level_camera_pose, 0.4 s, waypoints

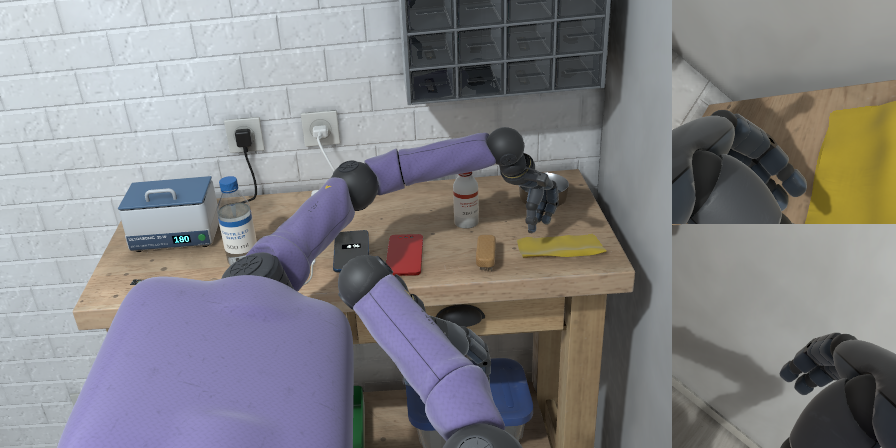R 76 737 829, 0 100 0, 100 0 -3, 83, tips 17 -11 104, 26 92 107, 7 92 107. L 326 808 1353, -2 99 -11, -71 -9 -70, 34, tips 27 1 106, 26 -48 107, 7 -48 107. Camera 864, -5 50 87, 99 11 0
R519684457500600500600500497083t500500500i500500500m500500500 L582702588498599489429491430034t500500500i500500500m500500500

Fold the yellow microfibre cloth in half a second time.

L578702585494600496404493471034
